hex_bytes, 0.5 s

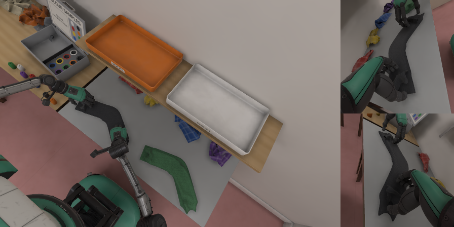R -167 950 255, 1 100 1, -30 -1 96, 70, tips 15 4 124, 21 89 125, 4 90 125, -13 90 122, -27 90 109. L -375 951 444, 0 100 -1, -100 0 7, 70, tips 15 -4 124, 21 -89 125, 4 -89 125, -12 -90 122, -27 -91 108. Base. Camera 978, 10 91 40, 99 -11 0

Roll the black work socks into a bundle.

80B7C07F98008008004518008008008008008008008008008008008008008008008098387F9800800800447800800800800800800800800800800800800800800800800800800
